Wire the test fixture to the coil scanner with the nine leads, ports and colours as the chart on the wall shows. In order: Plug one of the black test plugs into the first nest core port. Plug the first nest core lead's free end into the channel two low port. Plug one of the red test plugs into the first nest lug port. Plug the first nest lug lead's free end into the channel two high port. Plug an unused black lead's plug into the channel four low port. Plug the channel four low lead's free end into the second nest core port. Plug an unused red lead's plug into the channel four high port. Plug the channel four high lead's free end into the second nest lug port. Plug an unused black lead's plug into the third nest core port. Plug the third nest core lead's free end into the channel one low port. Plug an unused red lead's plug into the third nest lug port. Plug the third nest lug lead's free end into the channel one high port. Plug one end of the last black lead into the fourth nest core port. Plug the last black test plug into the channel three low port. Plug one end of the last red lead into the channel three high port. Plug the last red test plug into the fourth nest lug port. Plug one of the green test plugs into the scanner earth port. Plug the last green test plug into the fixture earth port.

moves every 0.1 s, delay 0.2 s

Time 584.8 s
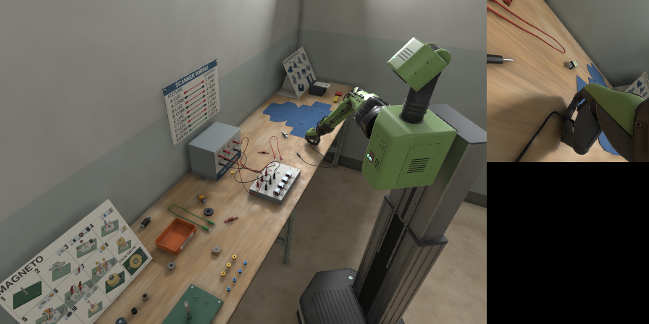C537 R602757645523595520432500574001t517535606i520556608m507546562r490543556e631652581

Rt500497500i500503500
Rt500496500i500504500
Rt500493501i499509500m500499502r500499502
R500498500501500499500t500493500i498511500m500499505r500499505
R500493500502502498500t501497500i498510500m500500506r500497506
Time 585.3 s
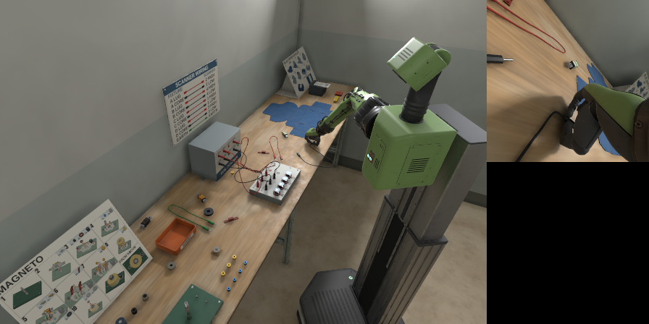C537 R602757645523595520432501574007t517530606i520560608m507545564r490543556e631652581

R500490500505503497500i498504500m500500506r500498506
R500490499509504496500t500501500i498499500m499500505r500499505
R500490499513503494500i499497500m499499504
R500490499514501491500m500499503r500500502
R501491499513498489500
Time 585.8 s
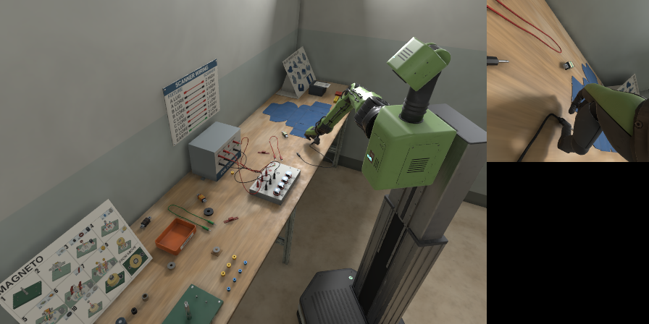C537 R602752646530590531436495577014t517527606i517568608m506544572r490540565e628647583

R501492499512495487500
R500493499510494486500
R500494499508495487500
R501495499506496489500
R501495499505497491500
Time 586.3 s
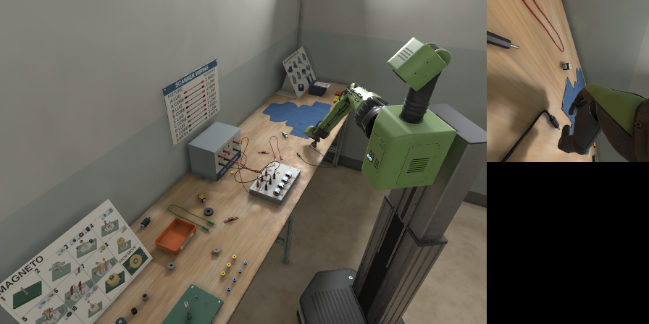C537 R602748646546573551429495570013t517527606i517566608m507543574r490540566e627649582

R500496499504498494500
hold
R500500500500500499500
hold
R500500500500500500500
